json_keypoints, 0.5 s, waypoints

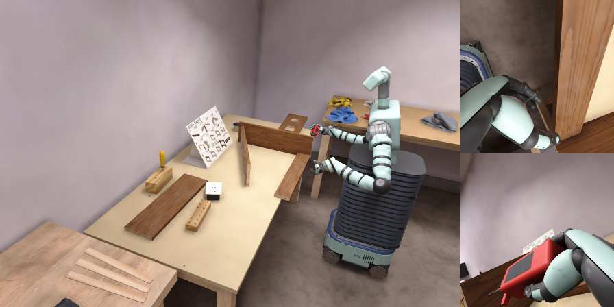R 463 -213 835, 7 100 3, 90 -7 42, 36, tips 2 17 103, 18 64 106, 5 66 106. L 400 228 785, 64 -77 -2, 4 0 100, 48, tips 13 -9 104, 18 -69 105, 4 -70 105. Base. Camera 228 2052 1787, 33 -82 -47, -92 -39 4
{"right": {"points": [455.5, -332.4, 831.9, 438.1, -210.7, 823.3, 488.8, -214.7, 847.1], "thumb": [2.3, 16.6, 103.2], "index": [17.7, 64.3, 106.4], "middle": [5.3, 66.2, 105.9]}, "left": {"points": [323.8, 320.5, 787.0, 401.6, 228.3, 818.7, 399.3, 228.1, 750.6], "thumb": [13.1, -8.7, 104.2], "index": [18.0, -69.3, 105.2], "middle": [3.6, -69.6, 105.1]}, "base": [0.0, 0.0, 0.000]}

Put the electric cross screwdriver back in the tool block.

{"right": {"points": [455.0, -332.0, 832.2, 444.3, -210.9, 827.0, 481.4, -213.8, 844.5], "thumb": [9.3, 40.6, 97.2], "index": [17.5, 60.9, 106.1], "middle": [4.9, 52.1, 102.0]}, "left": {"points": [323.9, 320.5, 787.0, 401.6, 228.3, 818.8, 399.3, 228.0, 750.5], "thumb": [13.2, -8.0, 104.2], "index": [17.9, -69.9, 105.1], "middle": [4.3, -69.7, 104.9]}}
